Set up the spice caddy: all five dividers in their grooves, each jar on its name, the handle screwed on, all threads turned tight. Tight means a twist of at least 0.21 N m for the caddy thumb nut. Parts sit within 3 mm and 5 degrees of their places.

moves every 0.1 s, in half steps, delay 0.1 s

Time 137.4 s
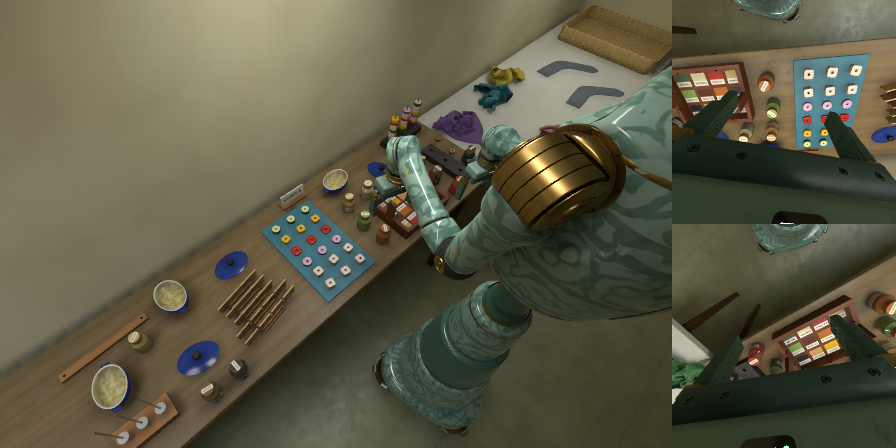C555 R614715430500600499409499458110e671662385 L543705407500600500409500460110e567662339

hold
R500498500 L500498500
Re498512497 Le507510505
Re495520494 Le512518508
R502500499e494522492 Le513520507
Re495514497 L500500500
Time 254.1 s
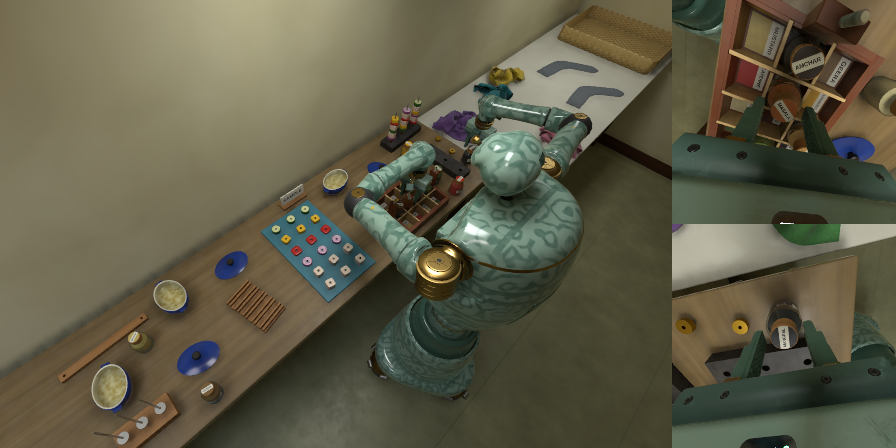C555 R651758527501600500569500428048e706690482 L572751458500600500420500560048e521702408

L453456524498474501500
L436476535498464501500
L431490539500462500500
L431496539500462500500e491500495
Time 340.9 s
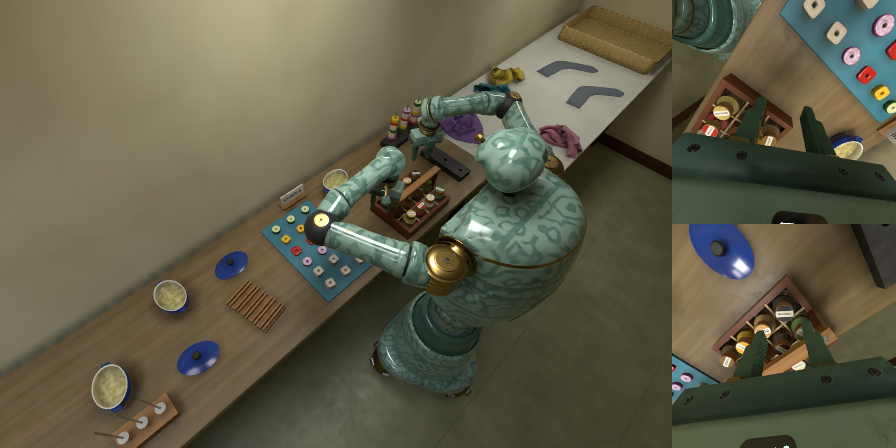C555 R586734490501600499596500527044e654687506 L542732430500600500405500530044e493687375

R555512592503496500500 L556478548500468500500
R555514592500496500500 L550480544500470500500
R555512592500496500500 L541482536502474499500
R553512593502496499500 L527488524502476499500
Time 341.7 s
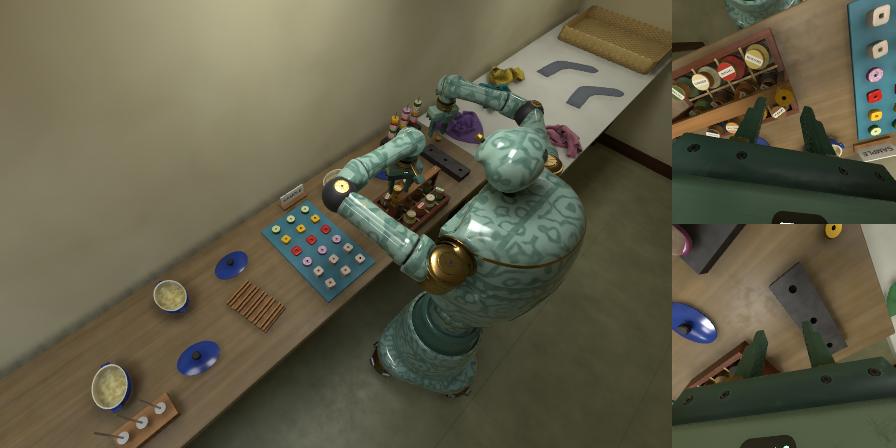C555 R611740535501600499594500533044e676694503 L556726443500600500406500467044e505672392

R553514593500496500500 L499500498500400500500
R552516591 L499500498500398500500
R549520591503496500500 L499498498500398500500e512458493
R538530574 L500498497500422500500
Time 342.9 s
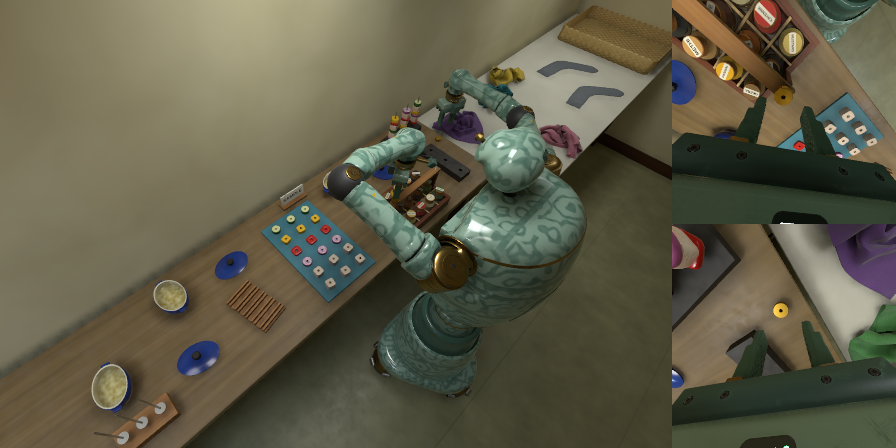C555 R626753561500600500593500536044e670699504 L556726443500600500471500404044e508660390

R495558497 L504544499
R493574501 L503548500
R494576499 L502540499
R498566497 L500522497
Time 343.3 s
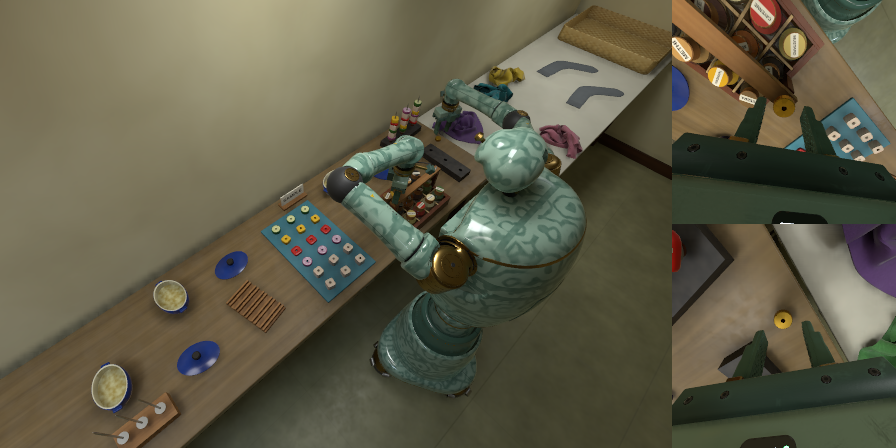C555 R625768561500600499593500536044e668706503 L556736443500600500471500404044e508666393

R499552498 L502506499
R500528500503498500500
hold
hold
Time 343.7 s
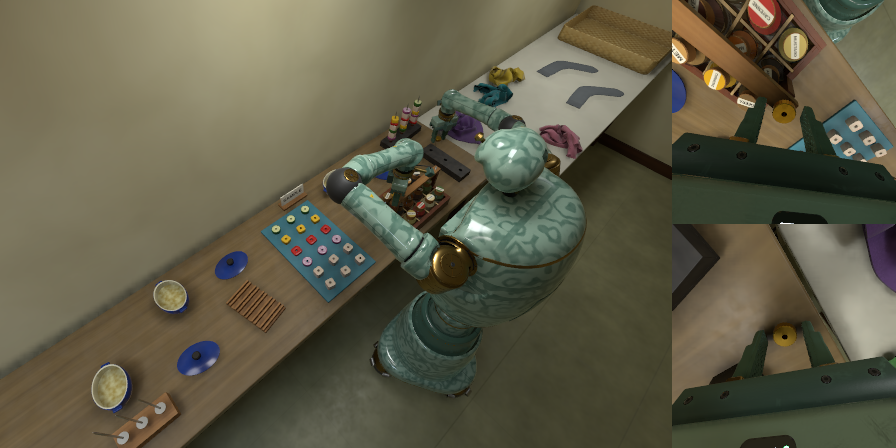C555 R625775561500600500593500537044e667709502 L557737443500600500471500404044e508666393

hold
R500498500500502500460
R500500500500502500460
R500500497500500500460
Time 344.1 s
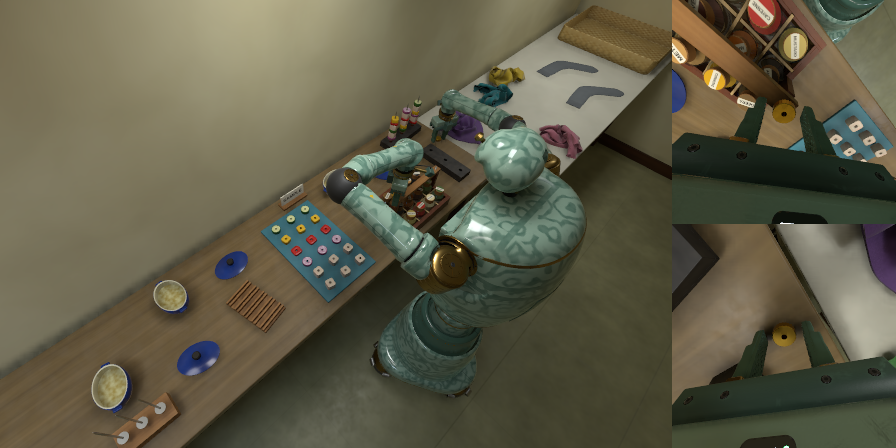C555 R625775561500600500593500536044e667709502 L557737443500600500471500404044e508666393

hold
R500498500
R500498500500500500490
R500492500500500500490
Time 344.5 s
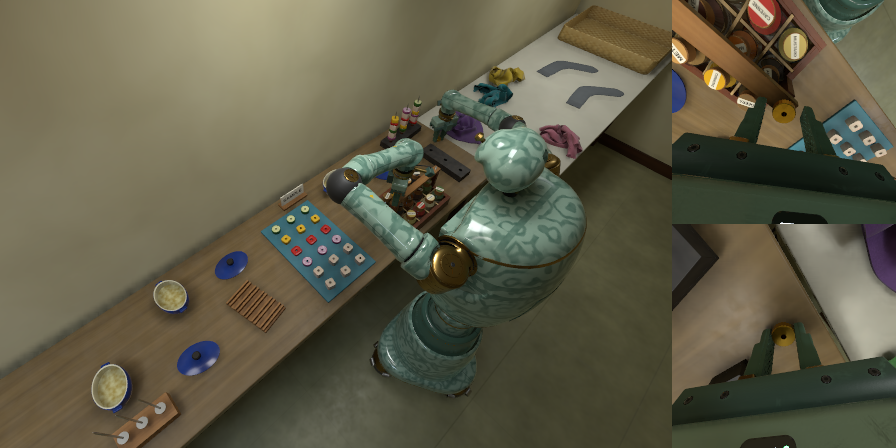C555 R625775561500600500593499537026e667709502 L557737443500600500471500404044e508666393

R502464499500500500490e508478504
R502434499
R500412497
R499400496 L500500497
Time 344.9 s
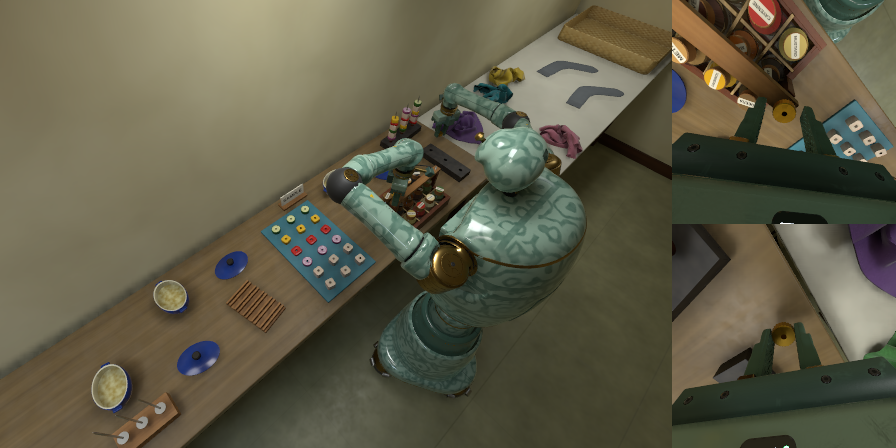C555 R625765561500600501593499537026e669705503 L557737443500600500471500404044e508666393

R496400485498494501500
R491406469498488501500
R484426444499480498500
R476448422499470498500
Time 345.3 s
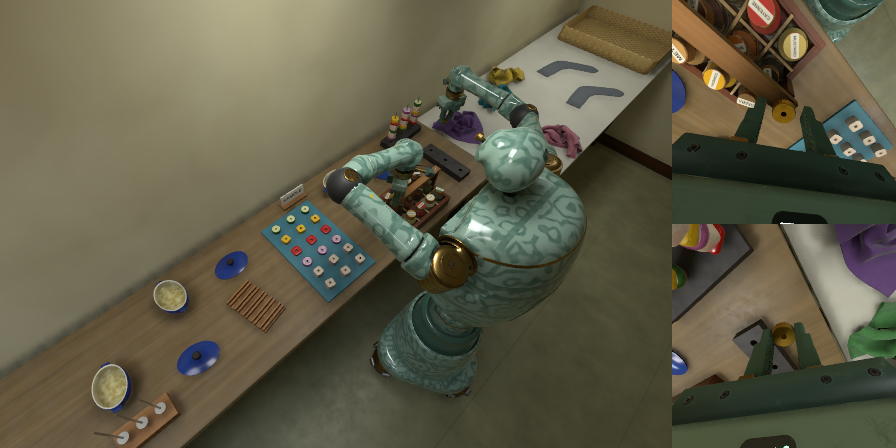C555 R623743554500600501589499545026e674696503 L557737443500600500471500404044e508666393

R472464410497466500500
R471472406497464500500
R471476403497464500500
R470476404497464500500
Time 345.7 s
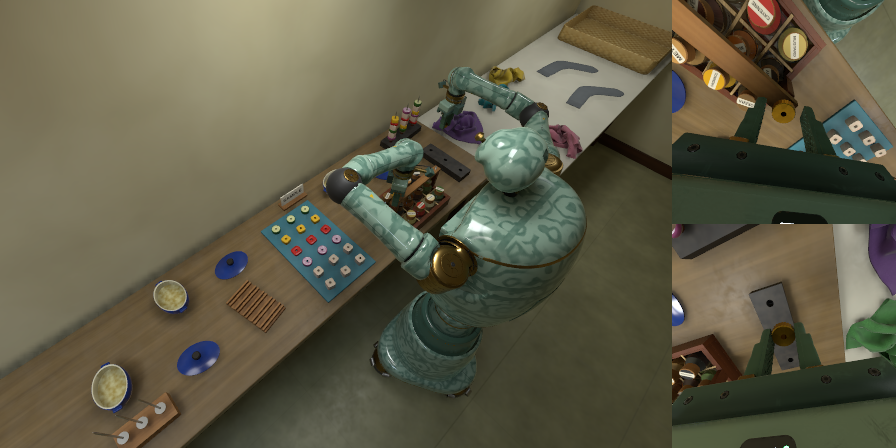C555 R617737537500600501577499564026e680694502 L556737443500600500471500404044e508666393

R471476406498464501500
R470476404498464501500
R470476404497464500500
R470476404499464498500
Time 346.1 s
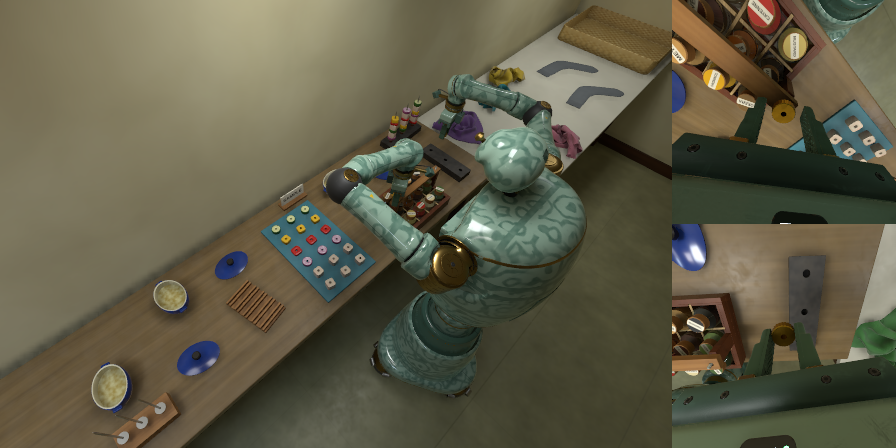C555 R611732516500600501557499582026e681692501 L557737443500600500471500404044e508666393

R470476404499464498500
R470474404497462500500e472480510
R470476404497462500500
R472482407498466501500
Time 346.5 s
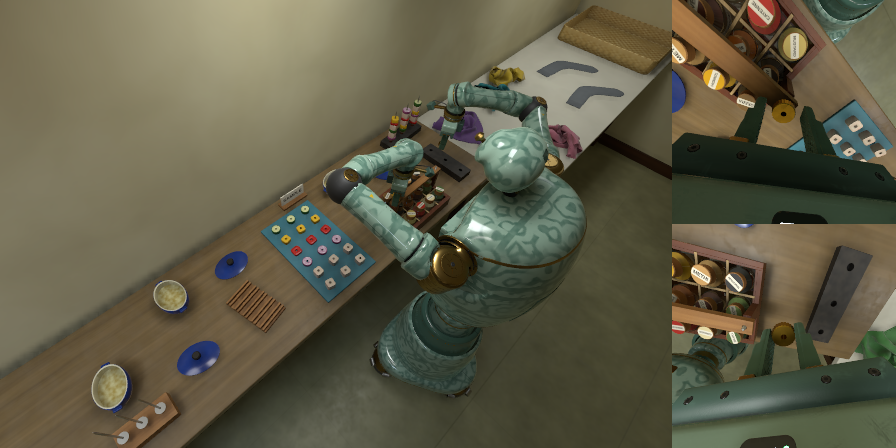C555 R604726493500600501528499596026e674688504 L557737443500600500471500404044e508666393

R478502428498474501500
R486518453497482500500
R493516478
R497506492
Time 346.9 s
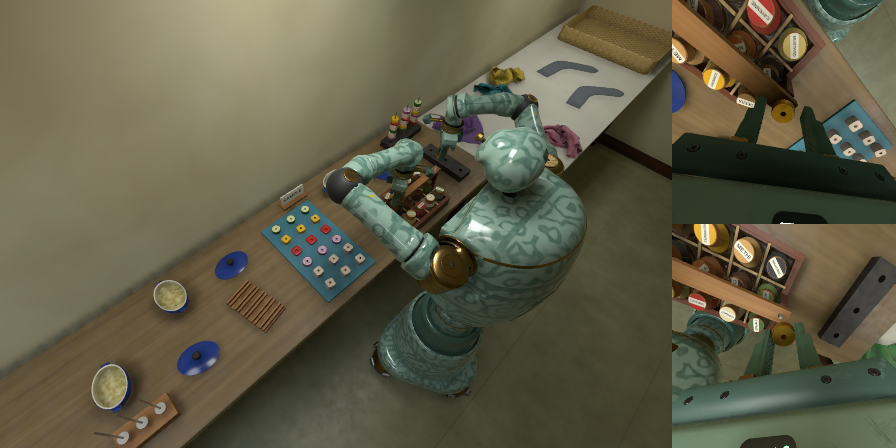C555 R601728482500600500515500599026e668688505 L556737443500600500471500404044e508666393

hold
hold
R502514496
R503528495
R503532498
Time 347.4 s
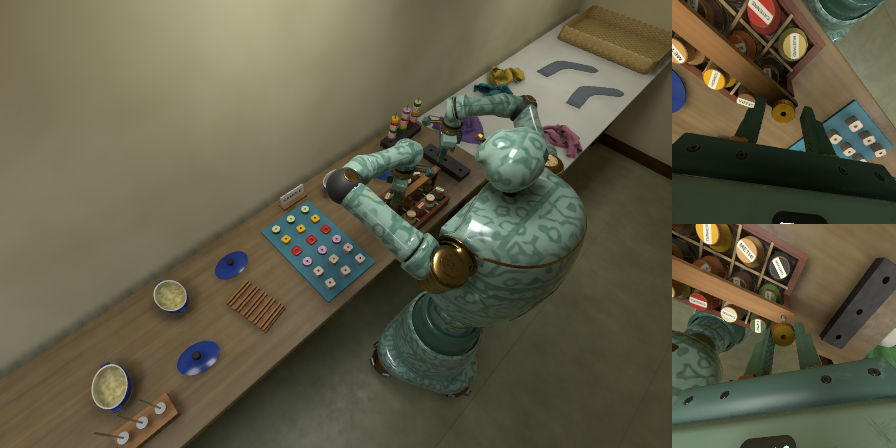C555 R600729482500600499515500599026e668690505 L556737443500600500471500404044e508666393

R500530500
R500524500
R502518499
R502516499
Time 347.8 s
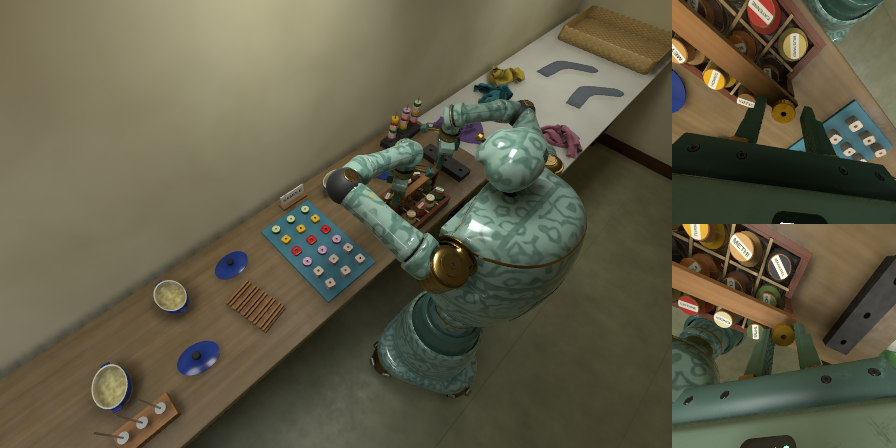C555 R601736482500600499515501599026e668694505 L556737443500600500471500404044e508666393

R500514500
hold
R500502497
hold
